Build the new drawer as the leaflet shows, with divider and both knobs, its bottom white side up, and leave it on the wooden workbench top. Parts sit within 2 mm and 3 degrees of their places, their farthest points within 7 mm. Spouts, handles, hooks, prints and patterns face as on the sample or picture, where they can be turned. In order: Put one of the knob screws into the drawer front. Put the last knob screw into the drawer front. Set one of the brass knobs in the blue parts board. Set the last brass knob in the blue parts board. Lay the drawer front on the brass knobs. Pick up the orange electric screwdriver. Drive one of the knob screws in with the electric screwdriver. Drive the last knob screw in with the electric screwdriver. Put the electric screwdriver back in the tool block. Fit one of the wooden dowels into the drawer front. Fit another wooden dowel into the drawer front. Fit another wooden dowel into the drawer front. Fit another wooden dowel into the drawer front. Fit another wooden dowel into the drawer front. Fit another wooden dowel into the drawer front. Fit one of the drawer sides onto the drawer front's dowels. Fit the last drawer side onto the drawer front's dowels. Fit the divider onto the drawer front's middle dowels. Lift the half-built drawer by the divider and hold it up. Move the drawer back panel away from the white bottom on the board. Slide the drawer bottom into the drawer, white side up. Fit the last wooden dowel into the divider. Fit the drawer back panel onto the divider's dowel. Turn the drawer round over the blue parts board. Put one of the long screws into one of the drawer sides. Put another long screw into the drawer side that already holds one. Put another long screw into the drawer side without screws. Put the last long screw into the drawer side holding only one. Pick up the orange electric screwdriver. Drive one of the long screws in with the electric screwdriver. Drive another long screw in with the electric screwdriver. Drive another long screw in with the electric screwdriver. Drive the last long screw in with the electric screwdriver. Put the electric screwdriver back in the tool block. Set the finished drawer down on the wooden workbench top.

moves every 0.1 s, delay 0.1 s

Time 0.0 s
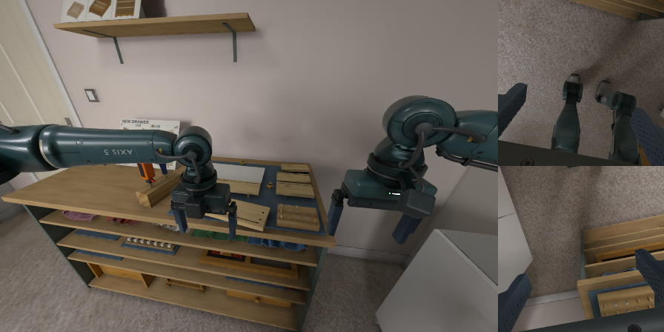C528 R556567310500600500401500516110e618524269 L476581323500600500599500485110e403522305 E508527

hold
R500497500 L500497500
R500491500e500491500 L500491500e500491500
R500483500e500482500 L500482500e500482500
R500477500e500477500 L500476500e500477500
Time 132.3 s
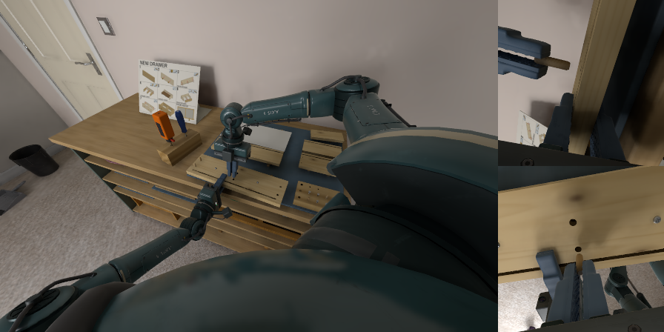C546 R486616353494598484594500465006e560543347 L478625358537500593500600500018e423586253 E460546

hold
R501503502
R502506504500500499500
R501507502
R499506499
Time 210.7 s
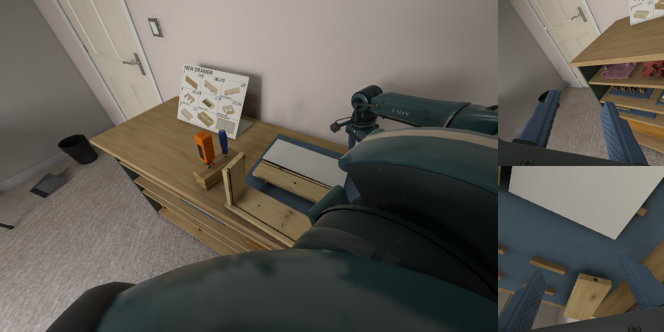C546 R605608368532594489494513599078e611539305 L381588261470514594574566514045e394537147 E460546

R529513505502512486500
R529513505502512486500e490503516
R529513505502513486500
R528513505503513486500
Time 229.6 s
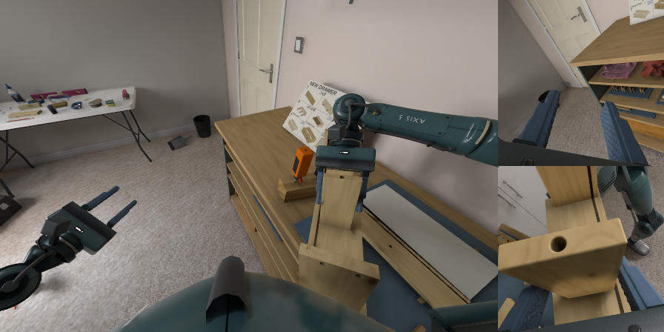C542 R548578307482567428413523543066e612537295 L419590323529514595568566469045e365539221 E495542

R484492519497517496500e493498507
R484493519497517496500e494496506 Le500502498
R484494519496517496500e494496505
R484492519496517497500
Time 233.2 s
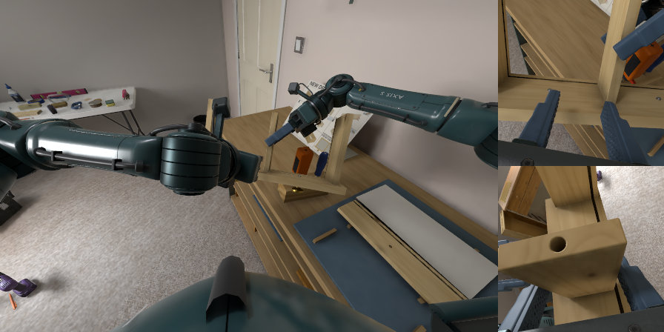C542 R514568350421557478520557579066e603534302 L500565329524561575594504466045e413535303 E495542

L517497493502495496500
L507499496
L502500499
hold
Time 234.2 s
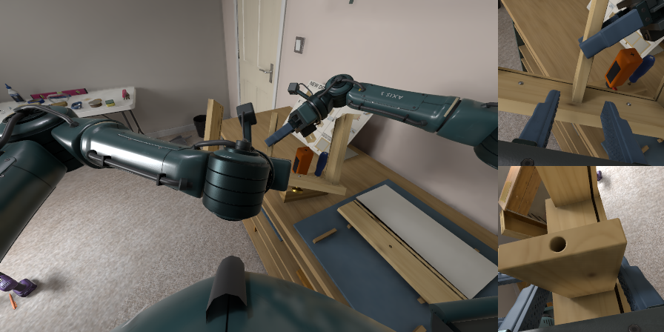C542 R514568350421557478520557579066e603534302 L508564325522557579597500474045e425535307 E495542

R501498499
hold
hold
L502504505
L504508512e500502500
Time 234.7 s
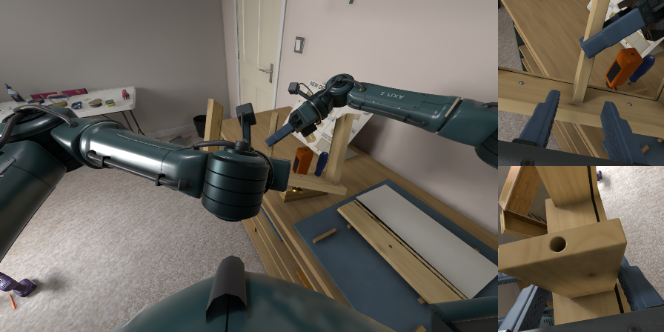C542 R514567350421557478520557579066e603534302 L508564325522557579597500474045e425535307 E495542

L505513517500499501500e501504501
L506515520e502506501
L506514519501499500500e502507501
L505512517e502507501
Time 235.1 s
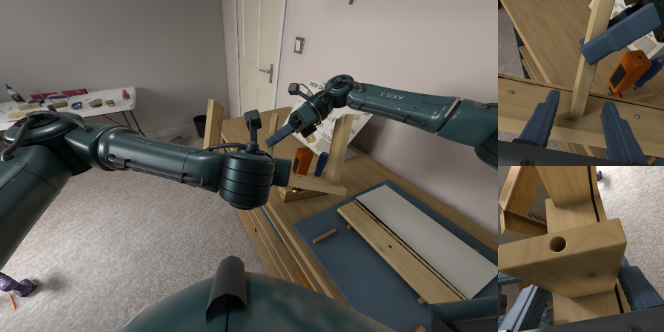C542 R514568350421558478520557579066e603533302 L511570333520557579597501475045e426537307 E495542

L504511516e500507500
L503511515e499506500
L503510515
L504510515
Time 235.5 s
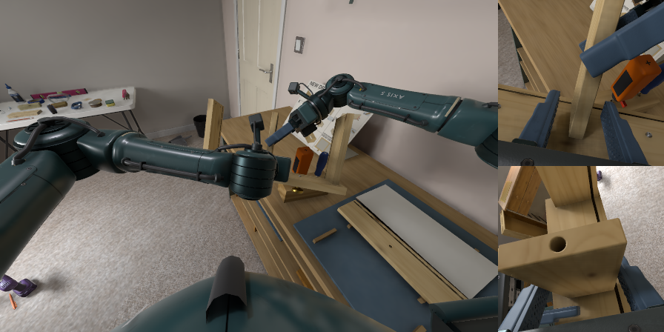C542 R514567350421557478520557579066e603534302 L513575340520557580597500476045e427540307 E495542

L504510514
L503509512
hold
L500501501
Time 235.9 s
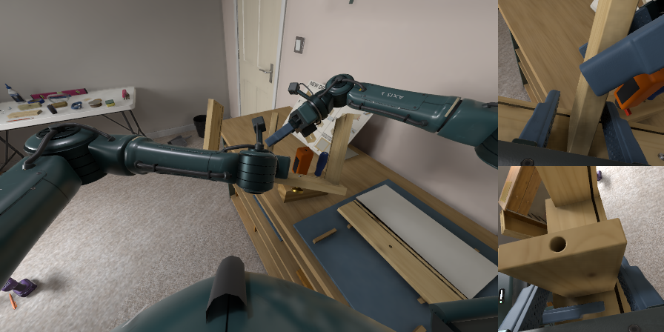C542 R514568350421557478520557579066e603534302 L514579346520557580597501476045e428543307 E495542

hold
L500500500500500500460
L500500500500500500460
L500500499500500500460
L500499499500500500467
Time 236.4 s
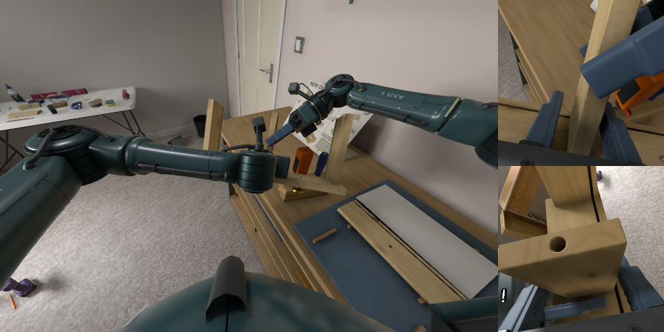C542 R514568350421557478520557579066e603534302 L514579346520557580597501475033e428543307 E495542

hold
hold
hold
hold
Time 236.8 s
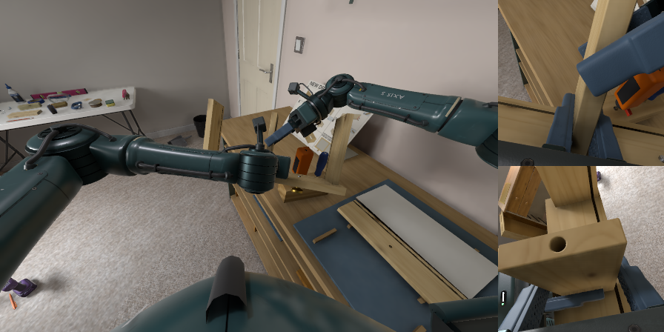C542 R514568350421558479521558579066e603533302 L514579346519557580597501476015e428543308 E495542

hold
hold
R500499499500499500521
hold
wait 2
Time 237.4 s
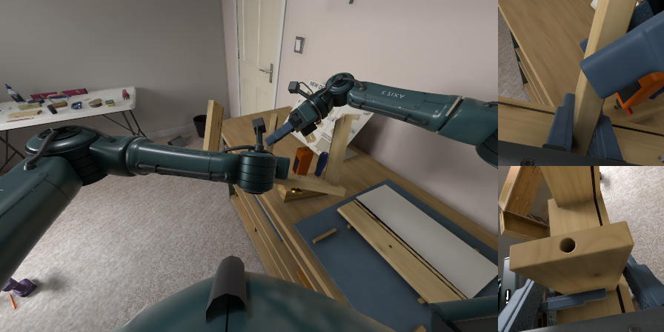C542 R514567350421558479521557579083e603533302 L514580346520557580597501475014e428543308 E495542

hold
R500501499
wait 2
R503497501
R507490505
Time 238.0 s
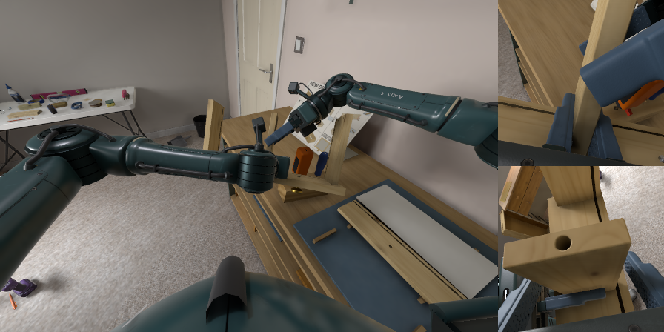C542 R514567350421557478520558579087e603534302 L514580346520557580597501475014e428543307 E495542

R512482509
R517476513
R518471516
R516468518
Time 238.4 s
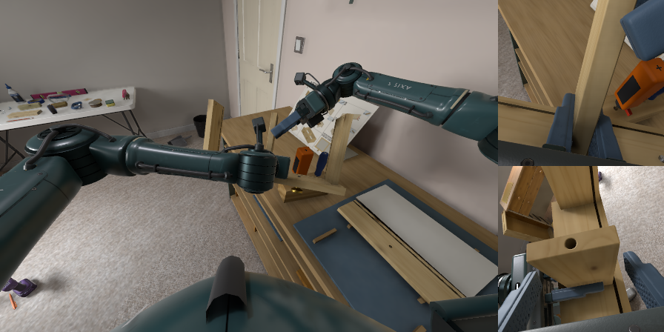C542 R519561354421557478520558579087e603531302 L514580346520557580597501475014e428543307 E495542

R517469522501500499500
R523474526503500498500
R533486526506500496509
R542502523508501494500e496492502
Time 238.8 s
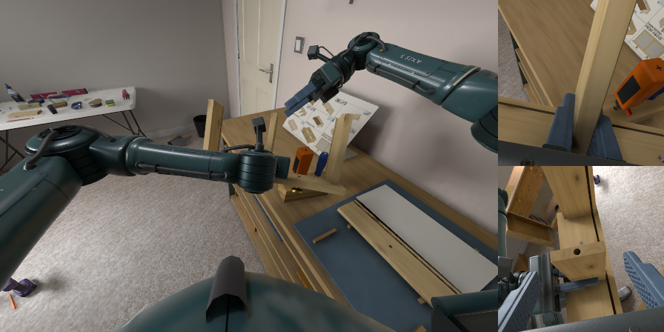C542 R527548363422559479521556580087e597527305 L514580346520557580597501475014e428543308 E495542

R548511520509501493500 L497499498500502500500
R550514519509501492500 L490499496499504501500
R548516518509501491500 L479499494498507503500
R547519517508502490500 L470498491497511504500e460489488
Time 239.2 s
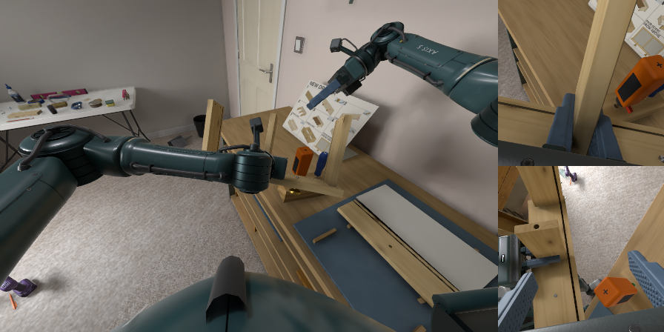C542 R547551373428568488527543586096e596525305 L512580346522558579596501472014e424543307 E495542

R546522514506504490500 L464498490496513505500e452485483
R542525510504507489500 L461499489496514506500
R536528505502509488500 L460499488496514506500
R529528500500511488500 L460500488495514506500
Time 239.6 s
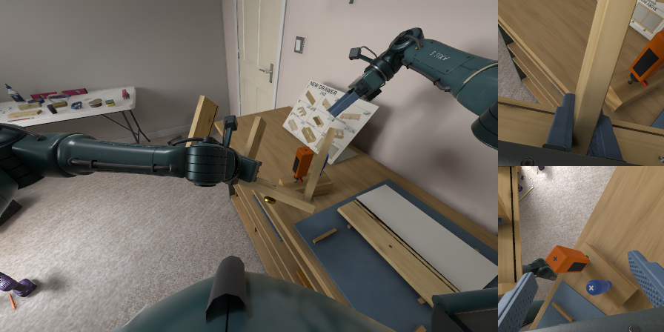C542 R567560378439579498538531587096e598526305 L498580342532564569588505454014e405538299 E495542

R523529497498513488500 L459499488495514506500
R519529495497513488500 L459499488496514506500e461487463
R517530493496513488500 L459499488496514506500e468486463
R517530492496513488500e511499490 L459499489496513506500
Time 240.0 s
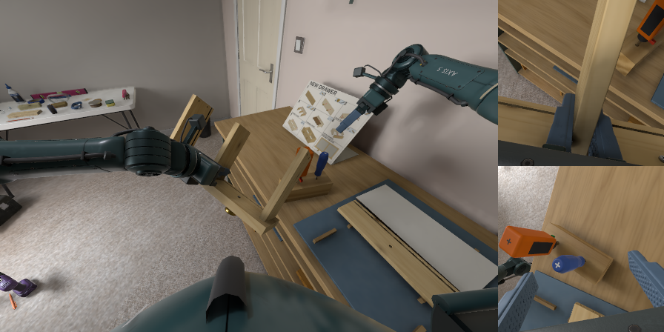C542 R578573378455589506557524578096e606527299 L480581337541573555575508434014e386534284 E495542

R518529492496513487500e508498493 L459499489496513506500
R517528492496512487500e505499496 L459500489496514506500
R516529492495512488500 L458500489496514506500
R517529491495512488500 L458500489496514507500
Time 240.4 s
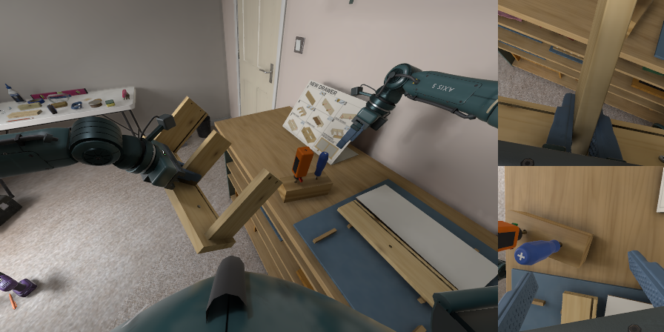C542 R586585374473596507575516564096e609527296 L462582332545580540558508419014e374532269 E495542

R516529491495512488500 L458500489496514507500
R515527491495512488500 L458499489496514506500
R512522493496509490500 L458500488495514506500
R510516495498507492500 L459500488495513506500
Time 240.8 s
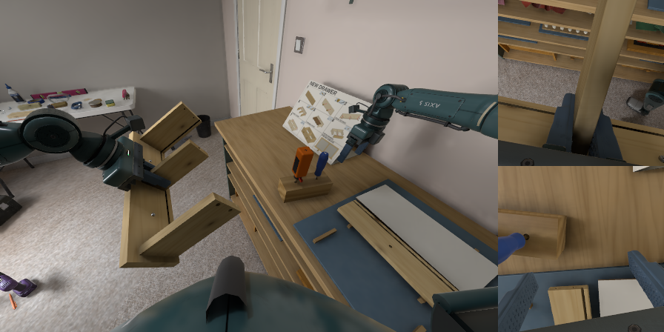C542 R593598370492600502587506548096e609529296 L444582327546586524537507407014e369533257 E495542

R506510497499504495500 L466499490496511506500
R502504498 L474499492497509505500
L484499495498505503500
L493499498499502501500
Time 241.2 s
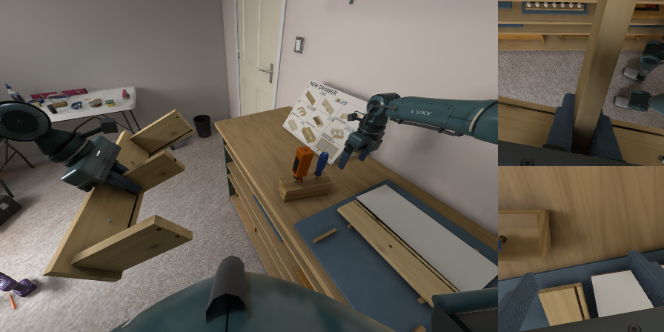C542 R595603369500600500591500542096e609530297 L430582323542590511520503402014e367535252 E495542

hold
hold
hold
hold
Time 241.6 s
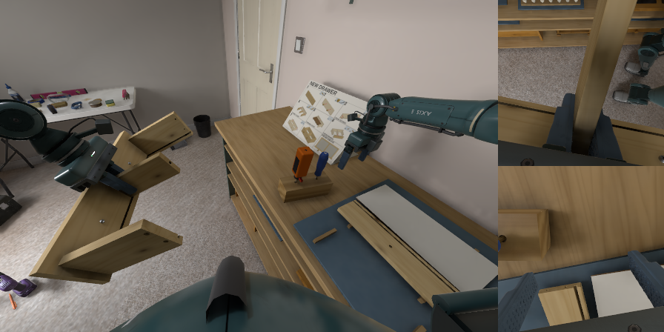C542 R595603369500600500591500542096e609529297 L428583322542590509518502402014e367535251 E495542

B496500500
B483499500
B467497500
R501497496500500500500 B457496501
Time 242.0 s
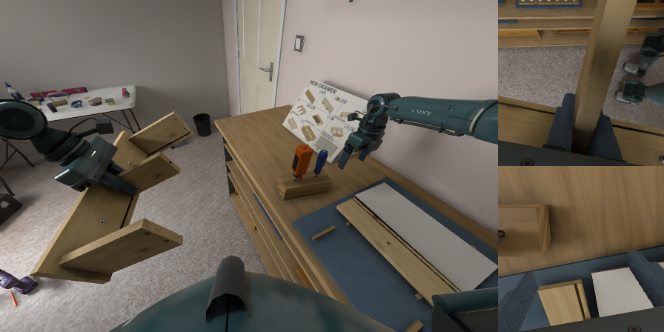C543 R596603369500600500591500543096e609529297 L428583322542590509518501402014e367535252 E495542

B456496501
R500500500 B464497500
B480499500
B490499500
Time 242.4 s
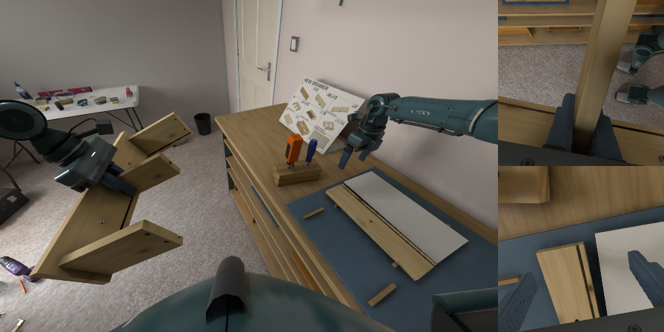C542 R596602369500600500591500542096e608530299 L428582322542590510518502402014e367535253 E495542

B484499500
B468497500
B457497500
B456496500
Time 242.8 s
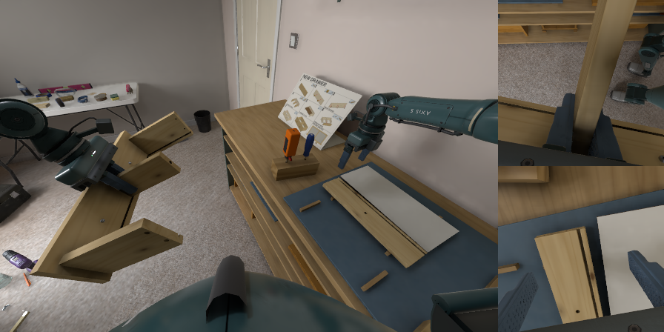C542 R596603369500600500590500543096e608529299 L428583322542590509518501402014e367535253 E495542

B465497500
B482498501
B490499500
B482499500
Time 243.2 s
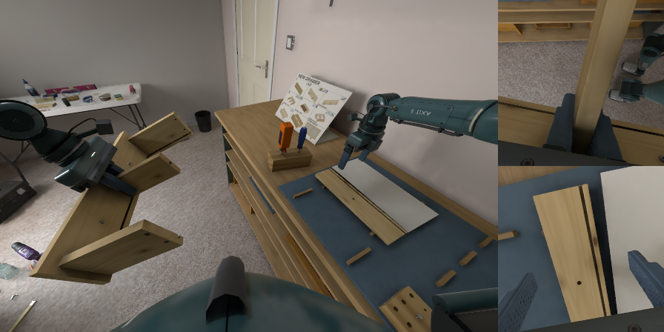C542 R595602369500600500591500542096e609530298 L428582322542590510518502402014e367535252 E495542

B467498500
B456497500
B456496500
B466497500
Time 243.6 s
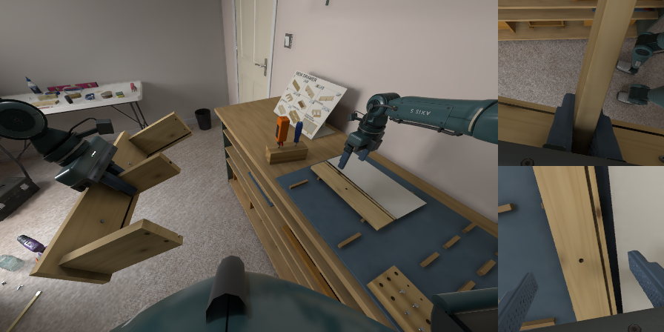C542 R596602369500600500591500542096e608530300 L428582322542590509518502402014e367535255 E495542

B483499500
hold
hold
L500498501
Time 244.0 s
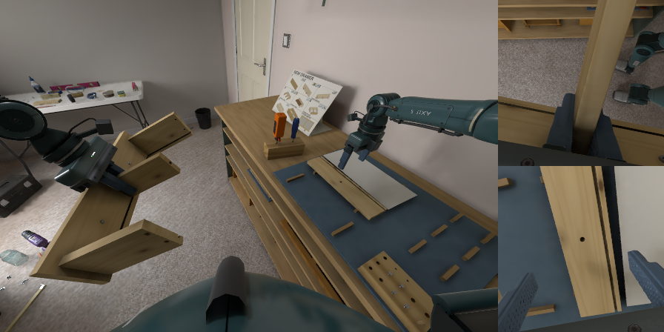C542 R596602369500600500591500542096e609529297 L428583322542590510518502402014e367535251 E495542

hold
hold
hold
hold
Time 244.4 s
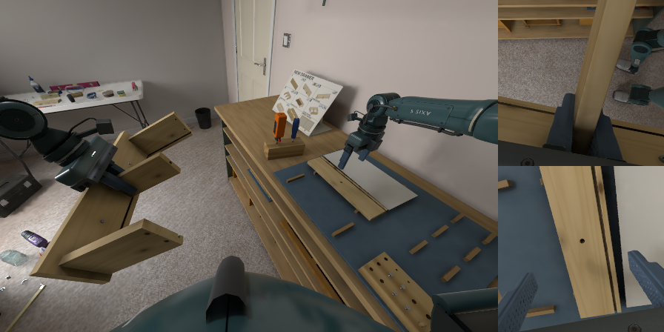C542 R596602369500600500591500543096e609529297 L428583322542590509518502402014e367535252 E495542

hold
R500507499 L500500499
R501516500
R501525500
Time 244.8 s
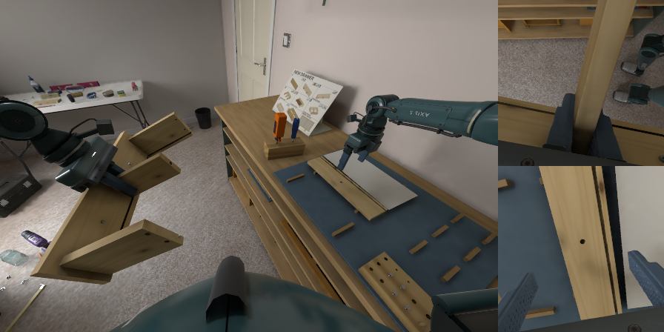C542 R595605369500600500591500543096e609530297 L428583322542590509518502402014e367535252 E495542

R501529500 L500497500
R501527500
R501519500
R500510500
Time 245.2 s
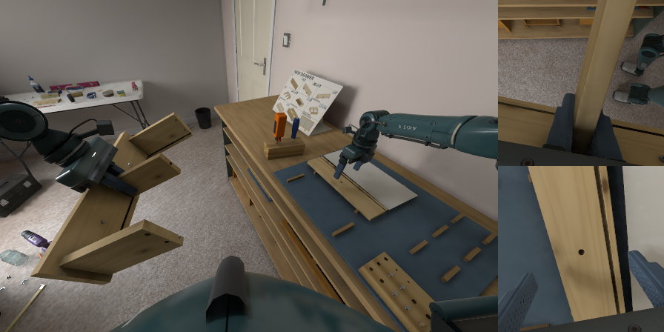C542 R596616369500600500590500543096e607535299 L428583322542590509518502402014e367535251 E495542

hold
hold
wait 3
R501500500
hold
